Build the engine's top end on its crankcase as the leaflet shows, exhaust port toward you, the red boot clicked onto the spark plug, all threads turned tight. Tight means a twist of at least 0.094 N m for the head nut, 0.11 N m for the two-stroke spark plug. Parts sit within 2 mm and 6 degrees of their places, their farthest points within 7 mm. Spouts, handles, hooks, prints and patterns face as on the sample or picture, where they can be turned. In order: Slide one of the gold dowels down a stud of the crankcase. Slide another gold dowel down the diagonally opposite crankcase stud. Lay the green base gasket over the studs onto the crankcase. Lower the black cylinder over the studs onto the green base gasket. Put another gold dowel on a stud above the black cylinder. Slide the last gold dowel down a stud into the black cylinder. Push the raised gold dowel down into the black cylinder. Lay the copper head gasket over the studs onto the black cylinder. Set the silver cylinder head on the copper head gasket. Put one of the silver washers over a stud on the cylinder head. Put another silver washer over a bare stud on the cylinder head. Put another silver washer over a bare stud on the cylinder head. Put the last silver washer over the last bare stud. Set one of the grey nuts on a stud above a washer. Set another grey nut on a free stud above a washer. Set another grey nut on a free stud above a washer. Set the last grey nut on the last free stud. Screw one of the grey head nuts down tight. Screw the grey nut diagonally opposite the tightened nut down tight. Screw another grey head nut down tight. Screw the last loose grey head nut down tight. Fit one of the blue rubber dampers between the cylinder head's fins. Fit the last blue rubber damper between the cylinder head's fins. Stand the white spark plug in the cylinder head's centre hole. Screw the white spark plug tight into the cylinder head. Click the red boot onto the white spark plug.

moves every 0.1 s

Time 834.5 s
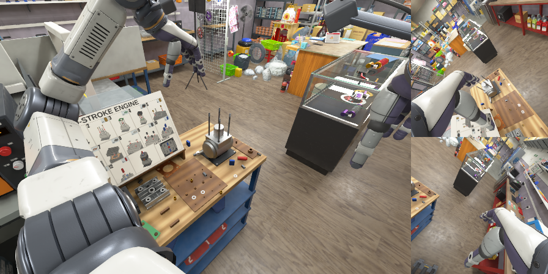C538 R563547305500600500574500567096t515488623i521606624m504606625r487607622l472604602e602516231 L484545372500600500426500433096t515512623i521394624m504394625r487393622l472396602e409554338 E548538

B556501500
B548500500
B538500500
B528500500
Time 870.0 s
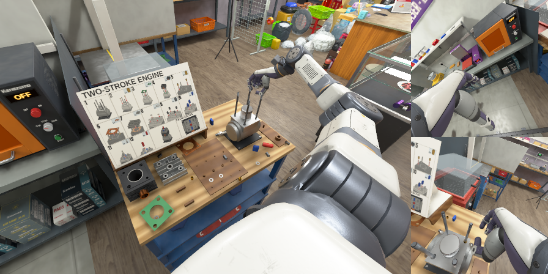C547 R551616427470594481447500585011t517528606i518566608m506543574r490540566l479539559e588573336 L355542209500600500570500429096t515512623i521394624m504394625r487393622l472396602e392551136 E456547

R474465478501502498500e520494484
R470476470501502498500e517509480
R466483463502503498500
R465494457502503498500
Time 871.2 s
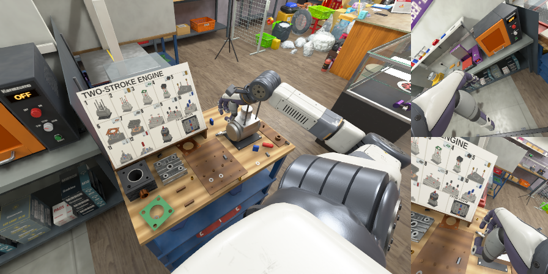C546 R514621385477597489458500591011t517528606i518566608m506543574r490540566l479539559e599590315 L355542209500600500570500429096t515512623i521394624m504394625r487393622l472396602e392551136 E456547

R470538462500503499500
R471537463501503499500
R471538463501503499500
R471538462500503499500
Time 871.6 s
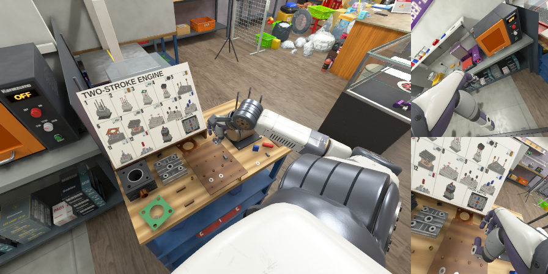C547 R503635370477597491462500593011t517528606i518566608m506543574r490540566l479539559e596598311 L355542209500600500570500429096t515512623i521394624m504394625r487393622l472396602e392551136 E456547

R471537463500503498500
R471537463500504498500
R472537464
R473535465500503499500
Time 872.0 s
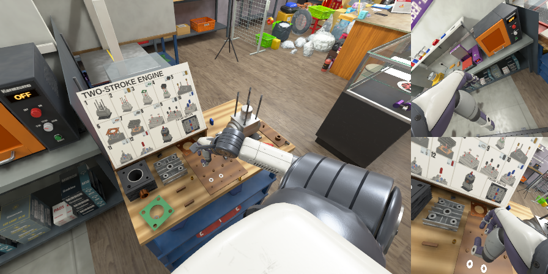C547 R494648358479597492466500594011t517528606i518566608m506543574r490540566l479539559e588611305 L355542209500600500570500429096t515512623i521394624m504394625r487393622l472396602e392551136 E456547

R476533469500503499500
R482530479
R489529489500501499500
R495523497
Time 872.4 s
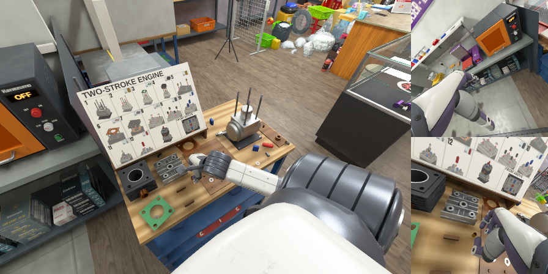C546 R485660347480598493469501595011t517528606i518566608m506543574r490540566l479539559e581620297 L355542209500600500570500429096t515512623i521394624m504394625r487393622l472396602e392551136 E456547

R499516500
R500508501
hold
hold
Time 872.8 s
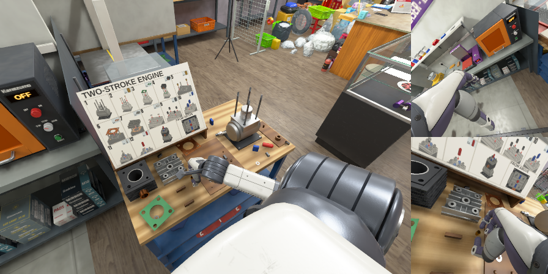C546 R485666347480598493469501595011t517528606i518566608m506543574r490540566l479539559e579622296 L355542209500600500570500429096t515512623i521394624m504394625r487393622l472396602e392551136 E456547

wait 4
R500499501
hold
hold
hold
R500502502
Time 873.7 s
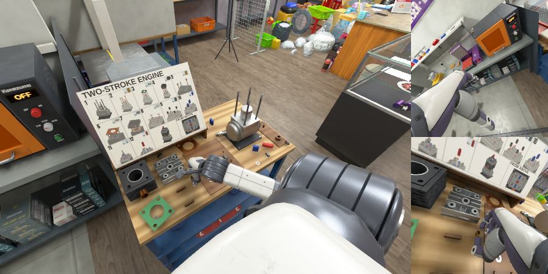C547 R485665347480598493469501595011t517528606i518566608m506543574r490540566l479539559e579621296 L355542209500600500570500429096t515512623i521394624m504394625r487393622l472396602e392551136 E456547

R500505504
R499510505
R499512505
R499511503501500500500e499501500
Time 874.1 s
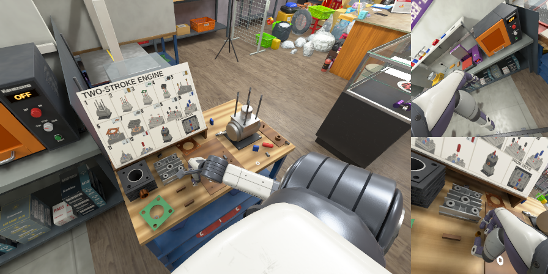C546 R484668349480598493469501595011t517528606i518566608m506543574r490540566l479539559e579622296 L355542209500600500570500429096t515512623i521394624m504394625r487393622l472396602e392551136 E456547

R500508501
R500504500
hold
R500501500
hold
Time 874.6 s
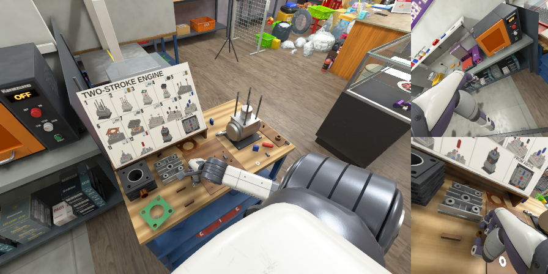C546 R484670349480598494469500595011t517528606i518566608m506543574r490540566l479539559e578622296 L355542209500600500570500429096t515512623i521394624m504394625r487393622l472396602e392551136 E456547

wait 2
Rt500505500i500495500
hold
Ri500495500
Ri501495500
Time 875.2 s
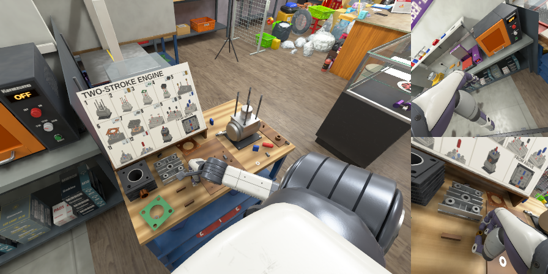C546 R484671349480598494469500595005t517532606i518561608m506543574r490540566l479539559e578622296 L355542209500600500570500429096t515512623i521394624m504394625r487393622l472396602e392551136 E456547

Rt500501500i501495500
Rt500502500i501495500
Rt500499499i500499499
Rt500501498i500498498m500500499r500500499l500500499
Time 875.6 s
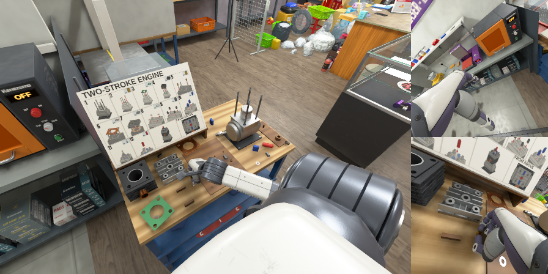C546 R484671349480598494469500595002t517533607i519557609m506543574r490540566l479539559e578622296 L355542209500600500570500429096t515512623i521394624m504394625r487393622l472396602e392551136 E456547

Rt501504498i501496497m500500497r500500497l500500497
hold
Rm500500497r500500497l501500497
Rt500504499i500495499m500500497r500500497l501501497
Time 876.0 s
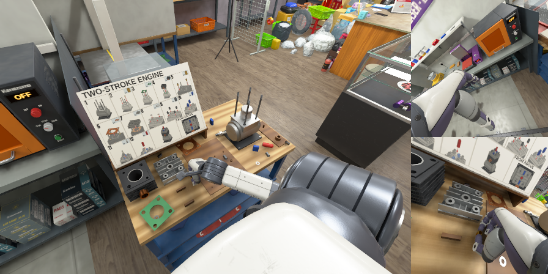C546 R484671349480598494469500595001t518534606i519557607m507543571r490540562l479539556e578622296 L355542209500600500570500429096t515512623i521394624m504394625r487393622l472396602e392551136 E456547

Ri500495498m500500497
Rm500500497r500500497l500500498
R500497500t501506497i501493496m500500497l500500498
R500492500t501507497m500500497r500501497
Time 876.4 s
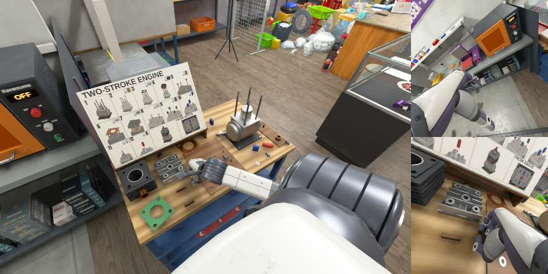C546 R484670349480598494469500595001t517534606i518557608m507543567r491540559l479539553e578622296 L355542209500600500570500429096t515512623i521394624m504394625r487393622l472396602e392551136 E456547

R502486501500502500500t501508497i502492496m500500497
R505481504500504500500m500501498l500501499
R511476509500509500500t501508496m500501498r499501499
R519471516500515500500i501491495m500501499l500501499
